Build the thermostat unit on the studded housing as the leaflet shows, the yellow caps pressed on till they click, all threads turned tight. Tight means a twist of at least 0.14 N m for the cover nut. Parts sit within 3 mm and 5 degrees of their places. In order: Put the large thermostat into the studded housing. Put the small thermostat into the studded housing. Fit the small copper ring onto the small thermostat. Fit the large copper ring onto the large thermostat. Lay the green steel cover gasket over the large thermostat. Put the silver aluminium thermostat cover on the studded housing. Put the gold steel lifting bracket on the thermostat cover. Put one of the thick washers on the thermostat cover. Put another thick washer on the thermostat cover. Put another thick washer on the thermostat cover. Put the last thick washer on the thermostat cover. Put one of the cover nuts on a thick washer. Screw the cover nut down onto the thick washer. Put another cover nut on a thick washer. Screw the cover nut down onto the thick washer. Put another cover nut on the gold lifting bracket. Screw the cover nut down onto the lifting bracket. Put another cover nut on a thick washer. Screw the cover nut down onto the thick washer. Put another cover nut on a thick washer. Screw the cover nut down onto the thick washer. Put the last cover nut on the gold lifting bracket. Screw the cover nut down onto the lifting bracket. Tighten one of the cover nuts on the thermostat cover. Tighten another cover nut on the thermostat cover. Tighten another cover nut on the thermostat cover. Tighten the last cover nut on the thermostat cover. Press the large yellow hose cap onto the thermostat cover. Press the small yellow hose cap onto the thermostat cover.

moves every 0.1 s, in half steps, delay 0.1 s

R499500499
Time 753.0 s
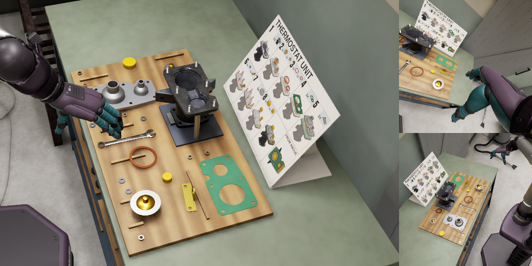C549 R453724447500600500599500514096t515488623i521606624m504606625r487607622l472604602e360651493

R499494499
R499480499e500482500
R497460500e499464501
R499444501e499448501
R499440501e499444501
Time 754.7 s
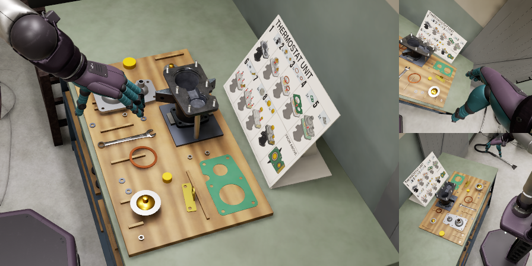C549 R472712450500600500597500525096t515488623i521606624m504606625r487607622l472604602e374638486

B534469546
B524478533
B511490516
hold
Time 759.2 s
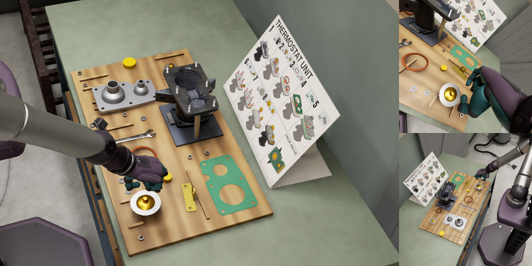C549 R481794460497600499594503535014t517527606i517567607m506544574r490540566l478539560e408675416

R496574504e492622435
R496566504500500497500e497600453
hold
hold
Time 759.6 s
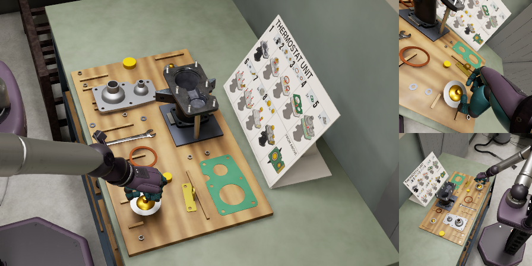C549 R480804460500600500594500535014t517527606i517567607m506544574r490540566l478539560e405694404

R499502501
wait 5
R497498503
hold
hold
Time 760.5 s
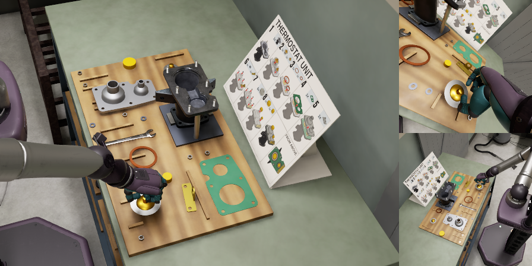C549 R480805460500600500594500535014t517527606i517567607m506544574r490540566l478539560e405697403

hold
R499516501
R500532503
R500542503
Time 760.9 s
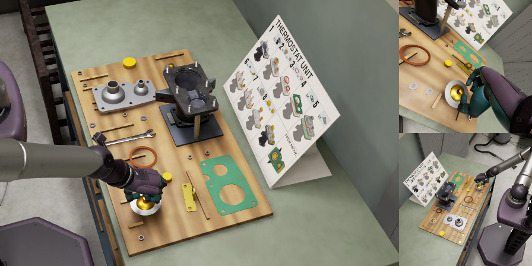C549 R480807460500600500594500535014t517527606i517567607m506544574r490540566l478539560e405699402

R500538503
R497524503
hold
hold
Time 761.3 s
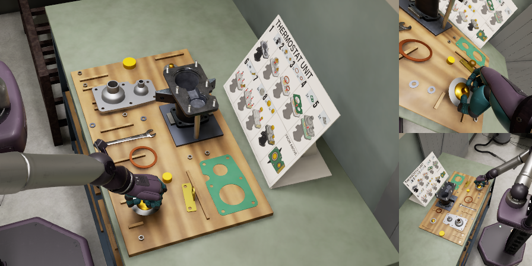C549 R480812461500600500594500535014t517527606i517567607m506544574r490540566l478539560e406705401

R499500501t500505500i500496500
hold
Ri500495500
Ri500495500
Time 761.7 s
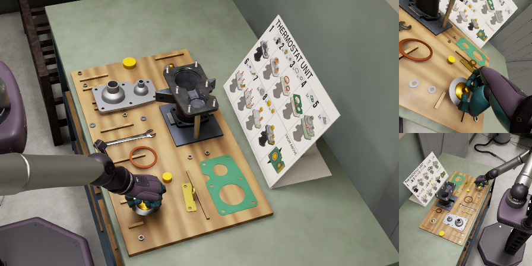C549 R480812461500600500594500535008t517531606i518563608m506544574r490540566l478539560e406706400

Rt500501500
Rt500502500i500495500
Rt500503500i500501500
Rt500503500i500501500
Rt501501499i501496498m500500499r500500499
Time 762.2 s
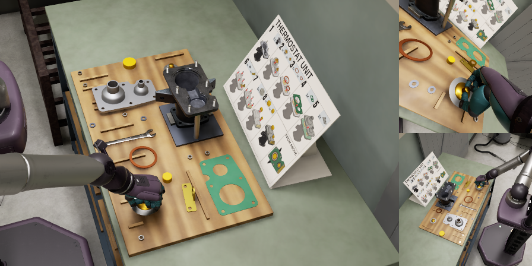C549 R480812461500600500594500535004t517533607i518561608m506544574r490540566l478539560e406706400

Rt501504497i501492496m500500497r500500497l501500497
Rt501507496i502489495
Rt501508496i502491496m500500497r500500497
Rt501509496m500500497r500500497l501501498
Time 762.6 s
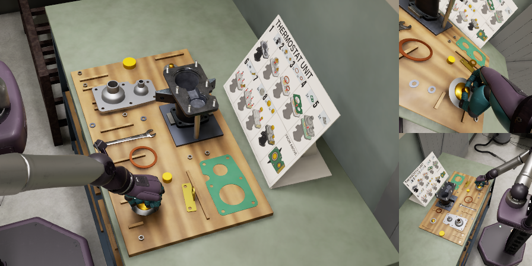C549 R480813461500600500594500535003t518533606i518558607m506544572r490540564l479539557e406706400

Ri501491496m500500497l501501498
Rm500500497r500500497l500500498
Rm500500497r500500497l500500498
hold
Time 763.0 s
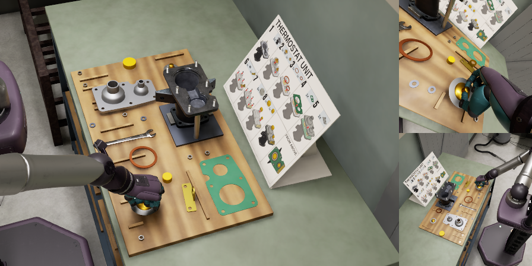C549 R480812461500600500594500535003t518534606i518559608m506544568r490540560l479540554e406706400

Rm500500497r500501497l500501498
hold
Rm500500497l500501498
hold
Rm500501498r500501499l500501499
hold
